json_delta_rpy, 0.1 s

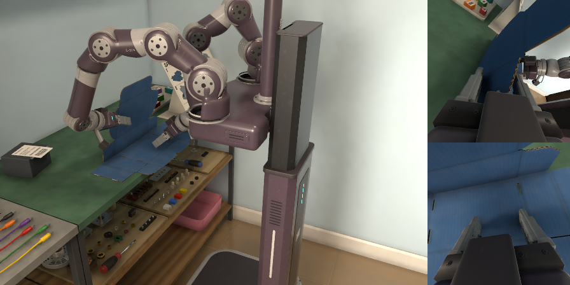R 395 -60 21, 74 1 -67, 1 -100 0, 79. L 462 107 144, 1 -91 -42, -92 -16 34, 61. Base. Camera -436 1168 731, 39 -81 -44, -90 -44 0

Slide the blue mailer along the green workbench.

{"left": {"position": {"x": -12.8, "y": 0.0, "z": -6.3}, "rotation": {"roll": 1.4, "pitch": -3.4, "yaw": -1.2}}}
